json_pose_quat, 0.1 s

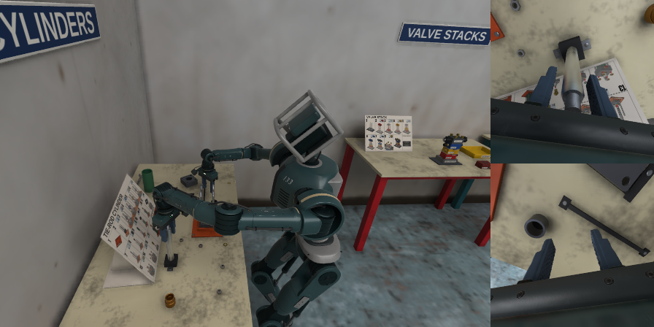R 438 -381 82, 0 0 -100, 70 -71 0, 52. L 586 66 161, -1 1 -100, 50 87 0, 44. Base. Camera 395 924 967, -11 -87 -48, -99 9 5
{"right": {"position": [0.438, -0.381, 0.082], "rotation": [0.001, 0.926, 0.378, 0.000], "gripper": 0.052}, "left": {"position": [0.586, 0.066, 0.161], "rotation": [0.004, -0.256, -0.967, -0.003], "gripper": 0.044}, "base": [0.000, 0.000, 0.000]}

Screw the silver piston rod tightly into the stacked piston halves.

{"left": {"position": [0.586, 0.066, 0.159], "rotation": [0.003, -0.256, -0.967, -0.003]}}
